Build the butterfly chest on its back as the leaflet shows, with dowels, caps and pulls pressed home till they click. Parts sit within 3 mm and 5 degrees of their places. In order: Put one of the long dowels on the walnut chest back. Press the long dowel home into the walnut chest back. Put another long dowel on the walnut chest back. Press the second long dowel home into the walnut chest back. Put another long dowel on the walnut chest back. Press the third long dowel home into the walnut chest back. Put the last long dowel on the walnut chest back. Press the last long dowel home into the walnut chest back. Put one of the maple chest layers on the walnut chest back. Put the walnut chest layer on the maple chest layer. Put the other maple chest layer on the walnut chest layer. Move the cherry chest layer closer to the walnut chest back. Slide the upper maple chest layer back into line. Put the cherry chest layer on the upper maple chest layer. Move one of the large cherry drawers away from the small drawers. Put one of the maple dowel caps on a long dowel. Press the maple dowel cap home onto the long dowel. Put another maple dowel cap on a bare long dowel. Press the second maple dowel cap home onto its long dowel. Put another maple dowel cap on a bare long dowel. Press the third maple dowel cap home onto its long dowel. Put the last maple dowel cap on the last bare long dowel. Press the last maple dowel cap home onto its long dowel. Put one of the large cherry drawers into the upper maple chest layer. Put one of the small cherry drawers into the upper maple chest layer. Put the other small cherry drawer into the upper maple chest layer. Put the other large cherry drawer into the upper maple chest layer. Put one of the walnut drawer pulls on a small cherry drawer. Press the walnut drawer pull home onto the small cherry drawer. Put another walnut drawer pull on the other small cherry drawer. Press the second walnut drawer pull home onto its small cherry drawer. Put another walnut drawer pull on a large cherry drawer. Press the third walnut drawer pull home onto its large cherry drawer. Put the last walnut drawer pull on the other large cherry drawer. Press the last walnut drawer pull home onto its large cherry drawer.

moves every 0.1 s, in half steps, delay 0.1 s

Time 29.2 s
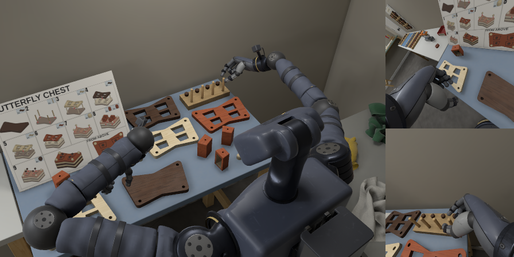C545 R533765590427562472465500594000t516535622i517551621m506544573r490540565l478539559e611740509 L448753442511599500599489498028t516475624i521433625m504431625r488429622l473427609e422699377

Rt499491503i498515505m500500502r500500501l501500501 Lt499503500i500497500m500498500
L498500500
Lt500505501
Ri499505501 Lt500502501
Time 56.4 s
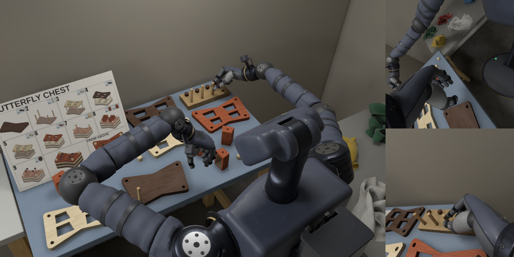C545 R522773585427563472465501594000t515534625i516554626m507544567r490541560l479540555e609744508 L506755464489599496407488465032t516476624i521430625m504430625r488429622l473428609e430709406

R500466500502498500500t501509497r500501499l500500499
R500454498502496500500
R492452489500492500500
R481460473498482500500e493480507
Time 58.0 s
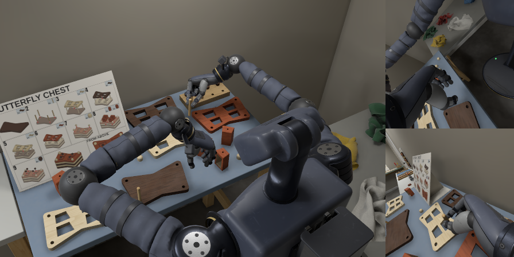C545 R496760539468562429409501542000t515533625i516553626m507544566r490542559l478540554e589742510 L506755464489599496407488465032t516476624i521430625m504430625r488429622l473428609e430709406

R471502414498464498500
R477500413498464500500e471502497
R481502412500464500500
R486502413500464500500
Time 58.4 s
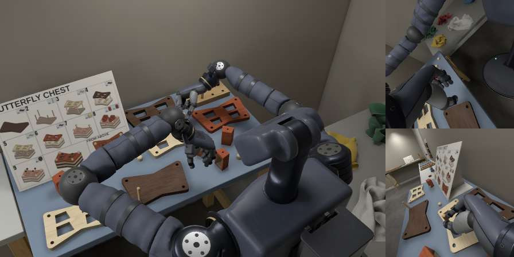C545 R491761520488562422401502516000t515533625i516553626m507544566r490542559l478540554e583743509 L506755464489599496407488465032t516476624i521430625m504430625r488429622l473428609e430709406

R489502411500462500500
R493502410500462498500
R497502409500464498500
R501502409498464500500
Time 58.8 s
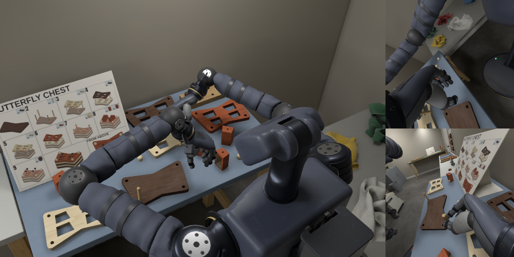C545 R489761501511562422401503488000t515533625i516553626m507544566r490542559l478540554e577745507 L506755464489599496407488465032t516476624i521430625m504430625r488429622l473428609e430709406

R503502408498464500500t502510497i501494498e474508492
R501504409500464498500
R499508411500464500500
R499514411500464500500
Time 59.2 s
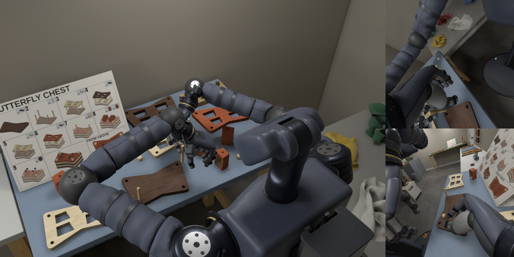C545 R491762481531561428407503462001t515533625i516553626m507544566r490542559l478540554e571747505 L506755464489599496407488465032t516476624i521430625m504430625r488429622l473428609e430709406

R502522425500468500500
R501530445500474498500
R501528467500482500500
R500514488500492500500
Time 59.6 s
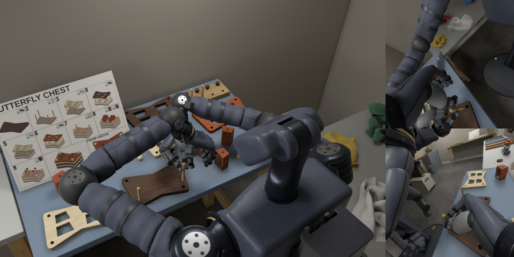C545 R491767467547561436418503443001t516533625i516553626m507544566r490542559l478540554e564751501 L506755464489599496407488465032t516476624i521430625m504430625r488429622l473428609e430709406

hold
hold
hold
hold
hold
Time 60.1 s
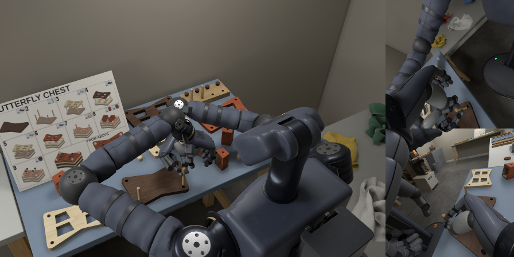C545 R491768467548561437419503441001t516533625i516553626m507544566r490542559l478540554e563751501 L506755464489599496407488465032t516476624i521430625m504430625r488429622l473428609e430709406

hold
R500504498501500496500 L488502504
R497508496501500494500 L477506508
R497512496 L469510511
R498514498 L470512513
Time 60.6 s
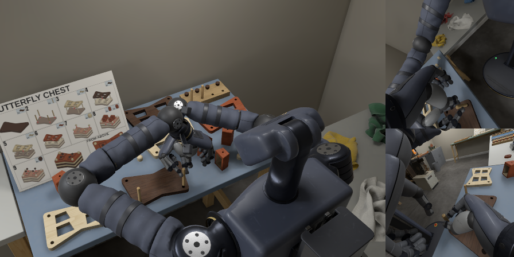C545 R491769466550560437419506442001t516533625i516553626m507544566r490542559l478540554e563751501 L502756466489599496407488465032t516476624i521430625m504430625r488429622l473428609e429711405

R500514500 L477518510e497504494
R502510500 L489522506
R502506500 L496514503
hold
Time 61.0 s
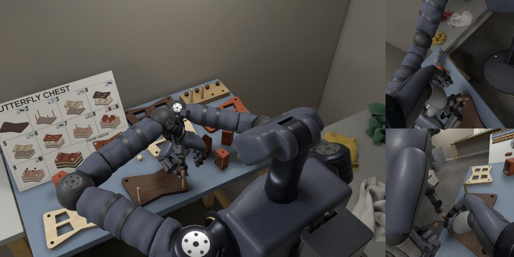C545 R491772466550560437419506441001t516533625i516553626m507544566r490542559l478540554e563752500 L498760467489599496407488465032t516476624i521430625m504430625r488429622l473428609e429712404

hold
hold
hold
R500500502 L500506500
L498514500
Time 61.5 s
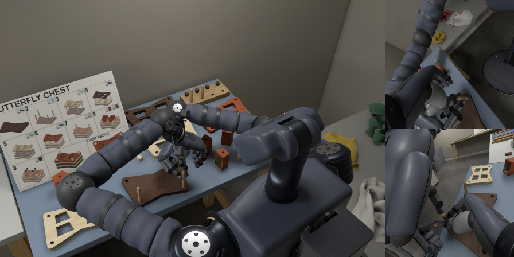C545 R491772466550560437419506441001t516533625i516553626m507544566r490542559l478540554e563752500 L498760467489599496407488465032t516476624i521430625m504430625r488429622l473428609e429712404

R498502502 L498518500
L500516500
R500504500t500511497 L500516500
R502506500 L500518498
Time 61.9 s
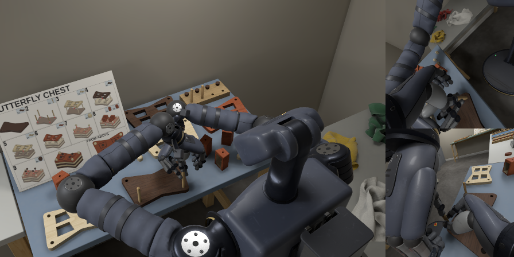C545 R491772467550560437419506441001t516533625i516552626m507544566r490542559l478540554e562752500 L498764468489599496407488464032t515477624i521430625m504430625r488429622l473428609e428714404

R500506500 L500522498
R500506500 L498524498t499499500
R498506500 L496528499
R498506502 L496532499
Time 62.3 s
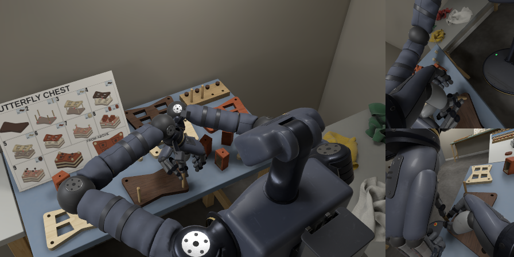C545 R491773467549560437419506442001t515533625i516552626m507544566r490542559l478540554e562752500 L498765467488599496407488464032t515477624i521430625m504430625r488429622l473428609e428715404

hold
hold
Lt501498501
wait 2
L496526499
hold
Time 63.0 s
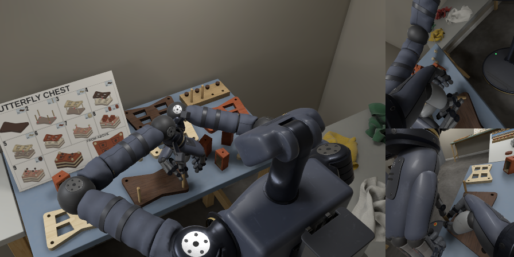C545 R491774466550560437419506441001t514533625i516553626m507544566r490542559l478540554e563752500 L498766467487599496408487464032t515477624i521430625m504430625r488429622l473428609e428715404

L498528498
L496530499
Lt501498501
R498500502 L496530499
hold
hold
hold
L496532499
L496534499
L496536499
L496538499
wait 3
Rt504511497
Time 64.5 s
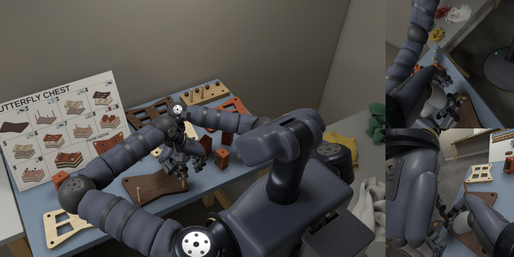C545 R491774466549560437419506441001t514533625i516553626m507544566r490542559l478540554e563752500 L498766467486599496408486464032t515477624i521430625m504430625r488429622l473428609e429715404

Lt502498501
hold
Lt502497501
hold
Rt502508498i500496499
Rt501503500i500499500
R498502502t500499500i500501500 L496536499t501497501
Rt501498500i500502500 L496524499
R497500505t501497499i500503500 L498508500
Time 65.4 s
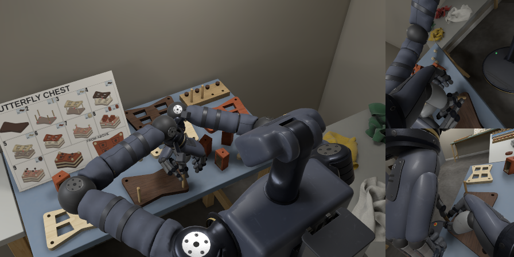C545 R491773466549560437419506441003t514531625i516553626m507544566r490542559l478540554e563753500 L498766467486599496408486464031t515476625i521430625m504430625r488429622l473428609e429715404

R497490505t500496500i499505501 L500488502
R499478504t500491499i498517499m500500504r500500502l500500502e501484508 L504470501e500484498
R501462504t500495499i498517498m500500506r500500503l500500503 L517460495t501500500
R497454507t501500499i499510498m500500506r500500504l500500503 L528460487t499502499
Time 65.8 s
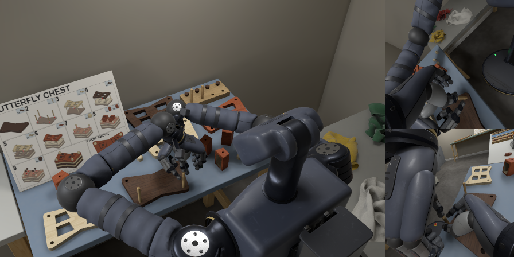C545 R491769467550560437419506441015t514524624i515564626m507544570r490541561l478540555e562750501 L499761467489599496407488465029t516474625i521430625m504430625r488429622l473428609e429712405

R487458520t501504500i500502500m500499503r500500502 L532468487
R479470530i500498501m500500502r500500502l500500502 L527476490
R484484523r500500502 L515488495
Rt500501500
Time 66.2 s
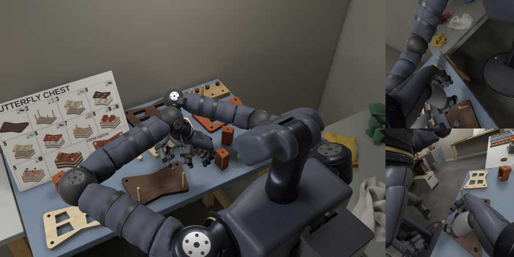C545 R488762472550560437419506441013t515527624i515566626m507544573r490541564l478540558e558745501 L505755465489599496407488465031t515476624i521430625m504430625r488429622l473428609e430709406

Rr500499501l501500501
Rr500499501 L500500500
Rl501499501
hold
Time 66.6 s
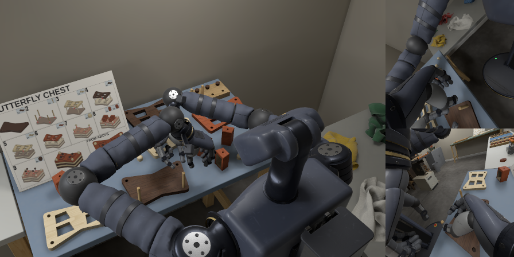C545 R488762472550560437419506441012t515528624i515566626m507544574r490540566l479540559e558745501 L505755465489599496407488465031t515476624i521430625m504430625r488429622l473428609e430709406

hold
R500500500
R501498504500502500500 L498498498500502500500
R505492519500508500500 L483484497500516500500
R511488541500518500500 L465472496500530500500
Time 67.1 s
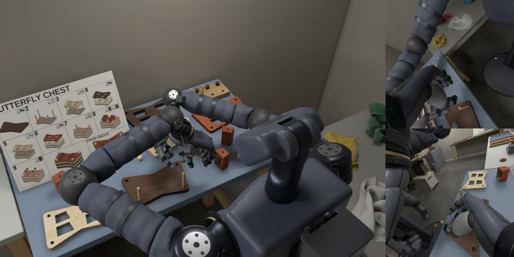C545 R488762472549560437418506442012t515528624i515566626m507544574r490540566l479539559e559745502 L504755465489599496407488466031t515476624i521430625m504430625r488429622l473428609e430709406

R517488564500528502500 L440474496500542500500
R522492584500534502500 L422482493500550500500e489506480
R523494591500536500500 L411488490500554500500
R524498593500538500500 L407492489500556502500
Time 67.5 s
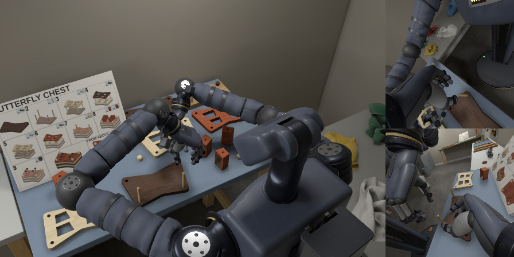C545 R491759487534561428408505461012t515528624i515566626m507544574r490540566l479539559e570744506 L490750463489599500401489498031t515476624i521430625m504430625r488429622l473428609e428711402

R524500593500538502500e556492517 L407498489498558502500
R526500593500538502500e553490515 L407502491498558502500
R525498591500538502500e545492513 L407502491498558502500
R525500591500538502500e542496507 L405504491500556502500e502490498
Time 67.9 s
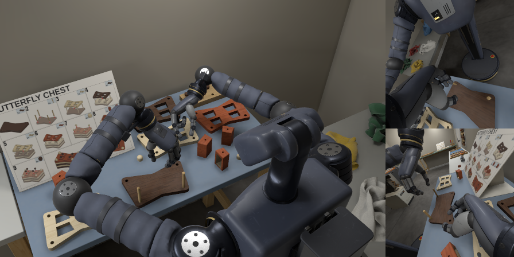C545 R495759507512561421401504489012t515528624i515566626m507544574r490540566l479539559e581742509 L471749461489599505409488539031t515476624i521430625m504430625r488429622l473428609e427713401

R525500591500536502500e537492506 L407510489500556502500e501468496
R525500591502538502500 L411516490500554502500e504456499
R525500589502538502500 L430524493498548502500e504468499
R525500589500538500500 L451528496498538502500e505482503
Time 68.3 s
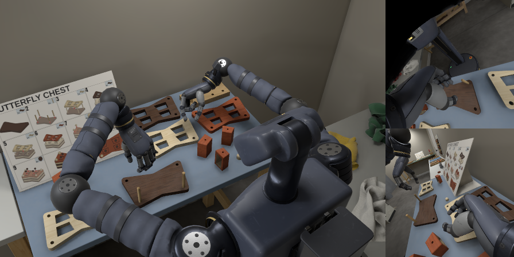C545 R500759527488561422401503517012t515528624i515566626m507544574r490540566l479539559e589740511 L451752459493599509431488572031t515476624i521430625m504430625r488429622l473428609e427706400

R523500589500538500500 L473520498500522502500e503490504
R523502589502538502500 L489508498500508502500
R523500589502538502500
R525502587502538502500
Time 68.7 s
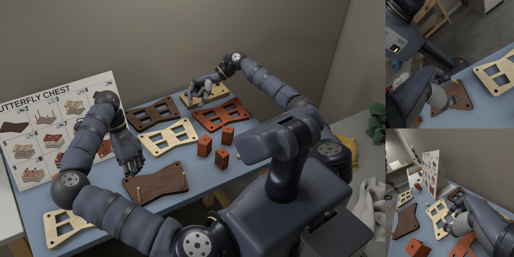C545 R504759547467561429410502544012t515528624i515566626m507544574r490540566l479539559e593739511 L446755459493599510442488581031t515476624i521430625m504430625r488429622l473428609e427705400

R525500589502538502500
R523504589502538500500
R520510586502538500500
R519516578502536500500
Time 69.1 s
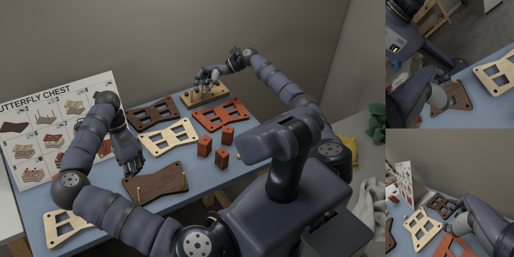C545 R509760566448562441426501567012t515528624i515566626m507544574r490540566l479539559e593737512 L447755459493599510442488581031t515476624i521430625m504430625r488429622l473428609e428705400

R516526560502530502500
R511530543502524502500
R508522521500514500500
hold
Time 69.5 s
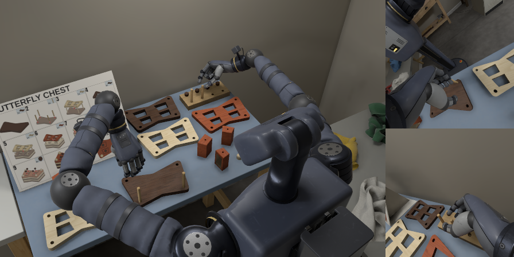C545 R511765579437562454441500581012t515528624i515566626m507544574r490540566l479539559e593738511 L447755459493599510442488581031t515476624i521430625m504430625r488429622l473428609e428705400

L500500500
hold
R500502500
hold
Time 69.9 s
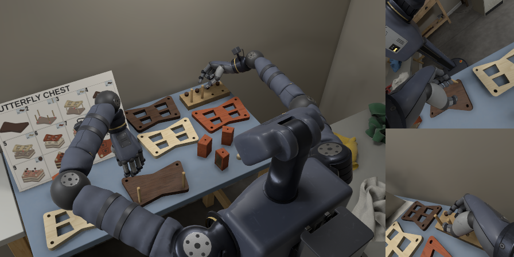C545 R512765579436562454442500581012t515528624i515566626m507544574r490540566l479539559e593738511 L447755459493599510442488581031t515476624i521430625m504430625r488429622l473428609e428705401

hold
hold
R498512498
R498524500
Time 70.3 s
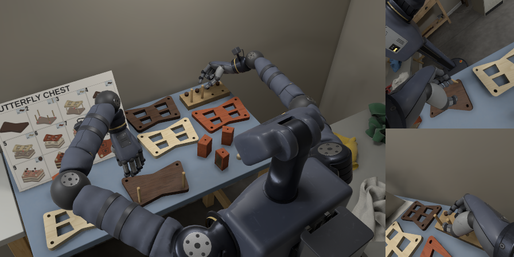C545 R511766579436562454441500581012t515528624i515566626m507544574r490540566l479539559e592739511 L447755459493599510442488581031t515476624i521430625m504430625r488429622l473428609e428705401

R500530500500500498500
R500528500
R500524500
R500516500
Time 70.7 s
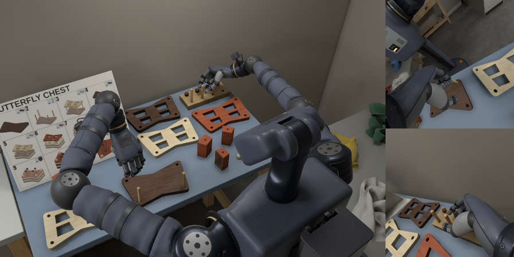C545 R511773579437563454441501581012t515528624i515566626m507544574r490540566l479539559e590741511 L447755459493599510442488581031t515476624i521430625m504430625r488429622l473428609e428705400

R500508500
hold
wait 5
Rt500505500i501494500
hold
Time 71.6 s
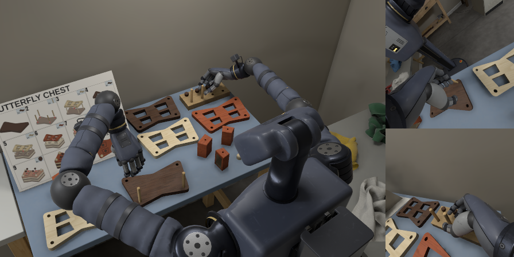C545 R511774579437563454441501581012t515528624i515566626m507544574r490540566l479539559e590741510 L447755459493599510442488581031t515476624i521430625m504430625r488429622l473428609e428705400

Ri501494500
Rt500504500i500494500
Rt500504500i500494500
Rt500504500i501494500
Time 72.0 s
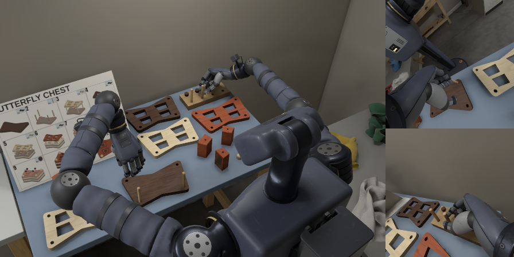C545 R511774579437563454441501581002t515534624i516558626m507544574r490540566l479539559e590741510 L447755459493599510442488581031t515476624i521430625m504430625r488429622l473428609e428705400

Rt500501500
Rt500505498i501494497m500500499r500500499l500500499
Rt500506498i500493497m500500497r500500497l500500497
Rt501509498i501493498
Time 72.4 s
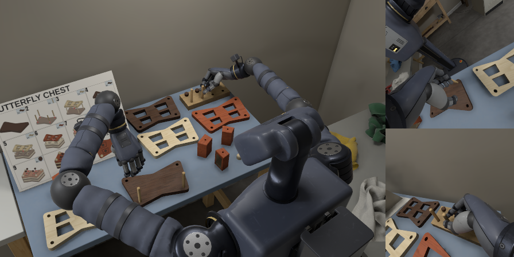C545 R511774579437563454441501581000t515534624i516555626m507544573r490540565l479539559e590741510 L447755459493599510442488581031t515476624i521430625m504430625r488429622l473428609e428705400

Rm500500497r500500497l501500497
Ri501492498m500500497r500500497
Rt500507498m500500497l500501498
R500494500
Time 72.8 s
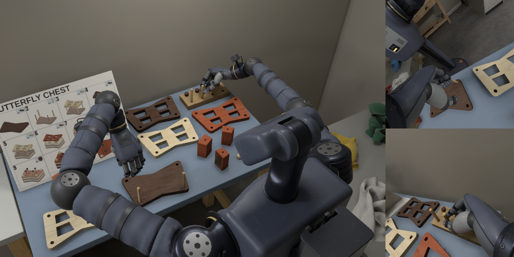C545 R511774579437563454441501581000t515535625i516556626m507544569r490540561l479539555e590741510 L447755459493599510442488581031t515476624i521430625m504430625r488429622l473428609e428705400

R500482500t501507498m500500498r500501498l500501499
R500468500
R502454498e519480507
R494452487
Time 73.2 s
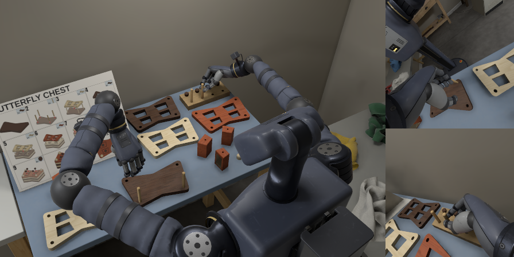C545 R511769579437563454442501581000t515535625i516555626m507544567r490541559l479540554e592739511 L447755459493599510442488581031t515476624i521430625m504430625r488429622l473428609e428705400

R480460467500498500500
R464470443500494500500
R453480425500494500500
R445490412498494500500
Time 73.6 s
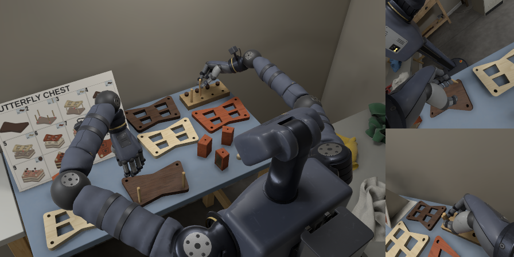C545 R506761570438563453440501580000t515535625i516555626m507544567r490541559l479540554e600739511 L447755459493599510442488581031t515476624i521430625m504430625r488429622l473428609e428705400

R442496408498494500500e522506496
R442498408498492500500
R442498408498492500500
R442502408500494500500
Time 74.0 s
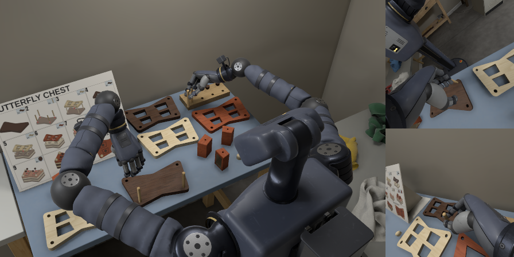C545 R494760551441562449436501577000t515535625i516555626m507544567r490541559l479540554e602741510 L447755459493599510442488581031t515476624i521430625m504430625r488429622l473428609e428706401

R442502408500494500500
R442502408498492500500e480496503
R442500408498492500500e476498502
R444500408500494500500e470498503
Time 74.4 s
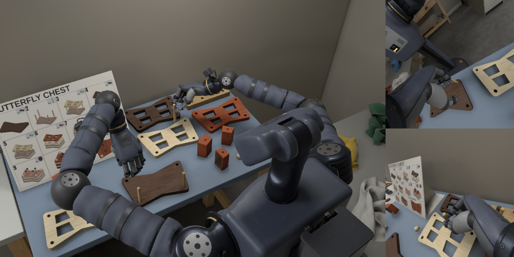C545 R481761531444562446432502573000t515535625i516555626m507544567r490541559l479540554e599741510 L447755459493599510442488581031t515476624i521430625m504430625r488429622l473428609e428705401

R442502408500494500500
R443502410498494498500
R442502408498494498500
R442502408500494500500
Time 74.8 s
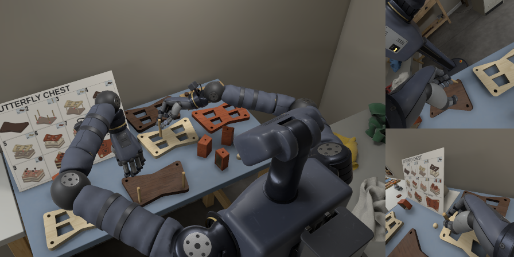C545 R469761511446562443429503570000t515535625i516555626m507544567r490541559l479540554e590741510 L447755459493599510442488581031t515476624i521430625m504430625r488429622l473428609e428705401

R442502408500494500500
R444502408500494500500e440504492
R444506408500494500500e437504488
R445510412500494500500
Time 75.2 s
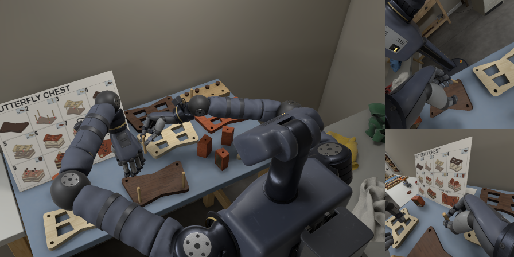C545 R456762491449562441426503567000t515535625i516555626m507544567r490541559l479540554e577743508 L447755459493599510442488581031t515476624i521430625m504430625r488429622l473428609e428705401

R448514417498494498500
R456522432498494498500
R470530452
R483528472500498500500
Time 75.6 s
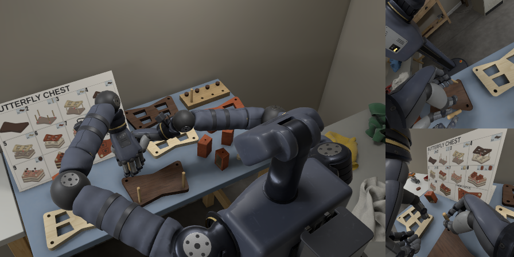C545 R446766475452562438423505564000t515535625i516555626m507544567r490541559l479540554e566747504 L446755459493599510442488581031t515476624i521430625m504430625r488429622l473428609e428705401

R494514489
hold
hold
hold
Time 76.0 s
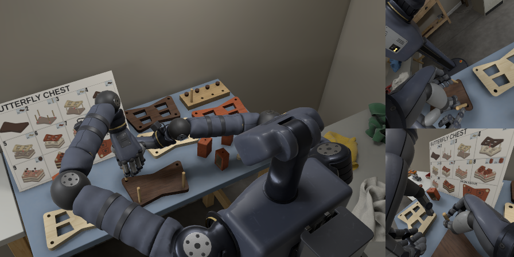C545 R445768472453562438423505563000t515535625i516555626m507544567r490541559l479540554e565748503 L447755459493599510442488581031t515476624i521430625m504430625r488429622l473428609e428705401

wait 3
R500504502503500504500 L502504510
R501508504505500507500 L504506522e511492520
R501512504 L505510530e517484528
R501512504 L505512532e517492528
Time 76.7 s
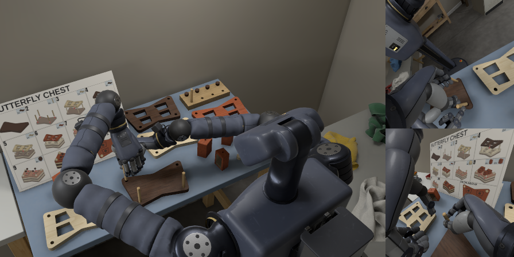C545 R444770473451562439423501563000t515535625i516555626m507544567r490541559l479540554e566750502 L447756462493599510442488581031t515476624i521430625m504430625r488429622l473428609e430704404

R502512500 L504518522e511502520
R500510498 L502522510
R500506498 L501514504
hold
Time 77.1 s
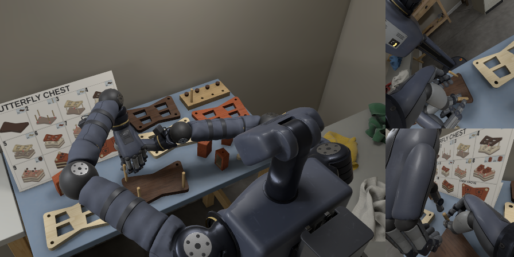C545 R445772473451562439423501563000t516535625i516555626m507544567r490541559l479540554e566751502 L448760466493599510442488581031t515476624i521430625m504430625r488429622l473428609e431705407

hold
hold
hold
hold
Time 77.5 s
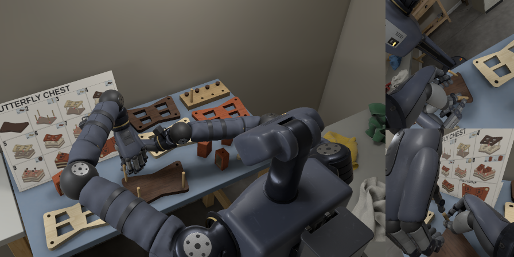C545 R445772473451562439423501563000t516535625i516555626m507544567r490541559l479540554e566751502 L448760466493599510442488581031t515476624i521430625m504430625r488429622l473428609e431705407

L500508500
R500500502 L500516500
R500502502 L500520500
L500520500
R500506500 L500520498
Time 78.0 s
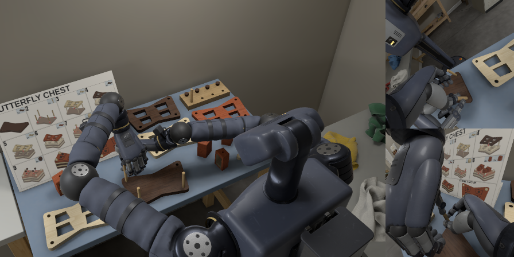C545 R445772473451562439423501563000t516535625i516555626m507544567r490541559l479540554e566751502 L448763466493599510442488581031t515476624i521430625m504430625r488429622l473428609e431707407

R500506500 L500526498
R498508500 L498530498t501500500
R498508500 L498536498
R498508500 L495540497
